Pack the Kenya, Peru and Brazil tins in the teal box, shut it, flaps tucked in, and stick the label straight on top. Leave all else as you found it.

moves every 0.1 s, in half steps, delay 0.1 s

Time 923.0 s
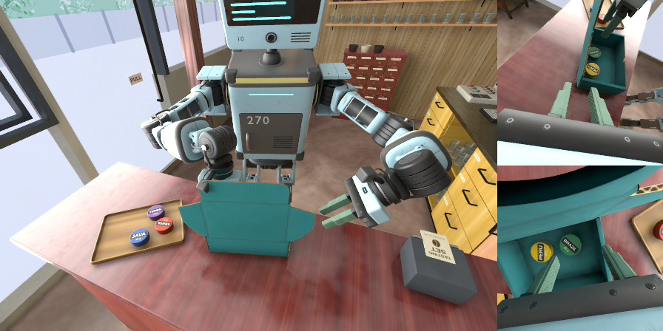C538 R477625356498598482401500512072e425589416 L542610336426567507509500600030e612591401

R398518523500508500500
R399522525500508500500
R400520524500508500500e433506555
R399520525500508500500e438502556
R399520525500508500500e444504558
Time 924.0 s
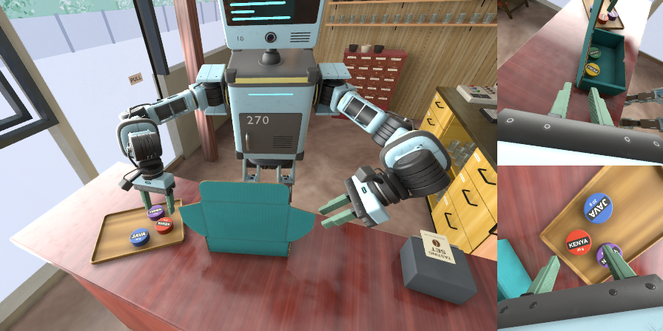C538 R426635368496598483403500526072e392593444 L541610336426567507509500600030e612591401

R494500501
R500500500
hold
R502502499500498500500
R505510496500494500500
R508520489500488500500
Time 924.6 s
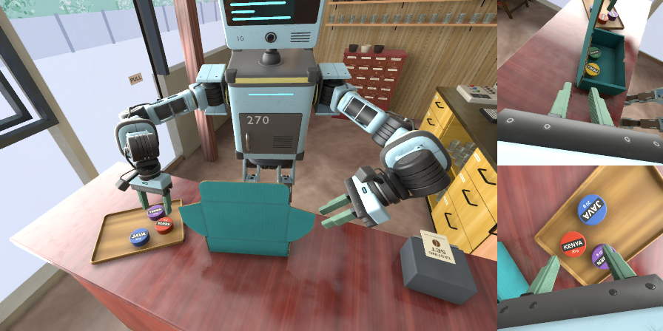C538 R424636369495598483403500526072e391593446 L541610336426567507509500600030e612591401

R513534485500480500500
R514544482500476500500
R507548488500482500500
R504544494500492500500
R502536499
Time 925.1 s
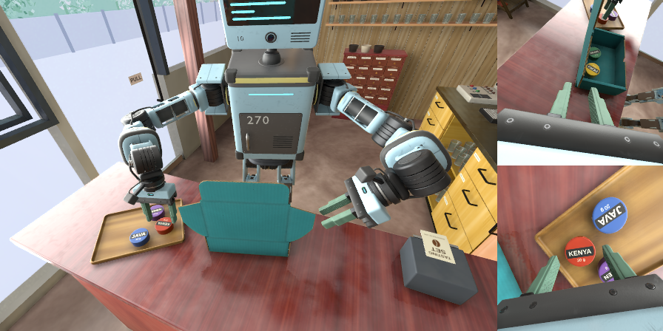C538 R427645365498598483401500510072e393597444 L541610336426567507509500600030e612591401

R500526500
R500514500
hold
hold
hold
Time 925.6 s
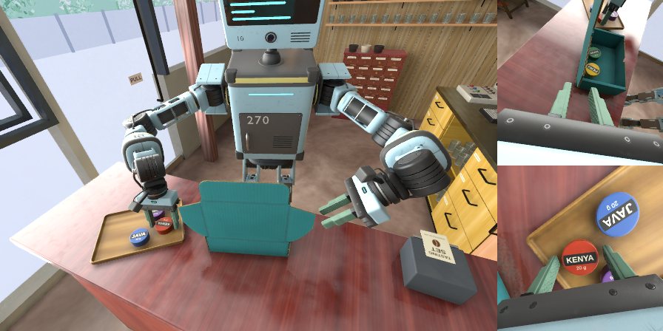C538 R427651365498598482400500510072e393600444 L541610336426567507509500600030e612591401

R498500501500500500460
R498500501500500500460
R500500500500500500460
R500500500500500500460
R500500500500500500490
R500500500500500500490
R500500500500500500490
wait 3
R500490500
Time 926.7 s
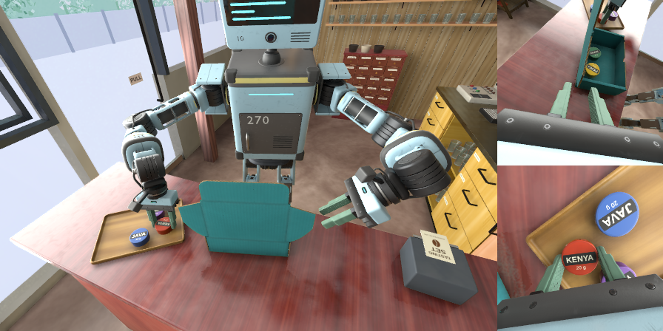C538 R427651365498598482400500510054e393600444 L541610336426567507509500600030e612591401

R500474500
R505448496e500476491
R513422489e505466482
R525422483e516470472
R537442475e527478465
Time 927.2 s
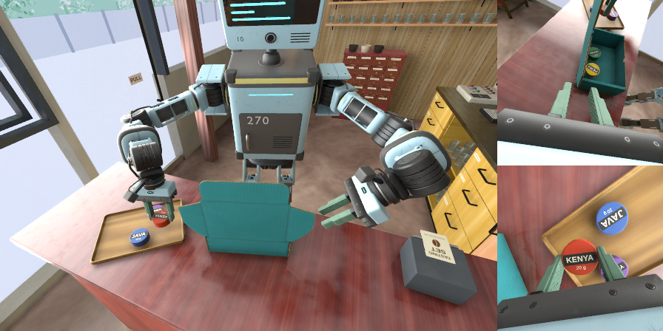C538 R429638364498598482400500510054e394595442 L541610336426567507509500600030e612592401

R557464475
R579480480
R598488490
R606492502
R609494509
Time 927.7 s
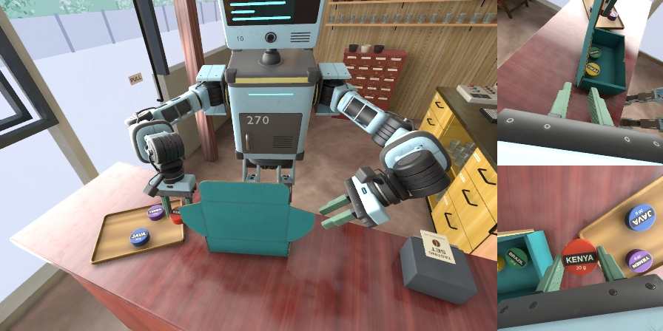C538 R449630359498598483400499510054e404592431 L541610336426567507509500600030e612591401

R609498514e548498461
R608500517e551496462
R608500517e558500463
R607502515e563502465
R605504516501500497500e568504465
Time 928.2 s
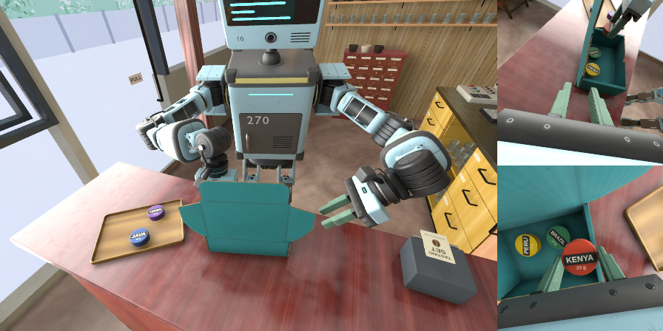C538 R478630363498598482400499510054e418592420 L541610336426567507509500600030e612591401

R596526516e562514472
R574556511
R546574507
R518578505
R503566501
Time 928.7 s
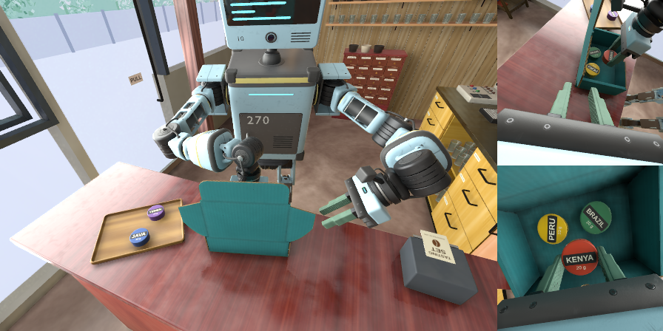C538 R498643366498599483400500510054e432598414 L541610336426567507509500600030e612591401

R497546499
R500526500
hold
hold
hold
R500500500501500502518
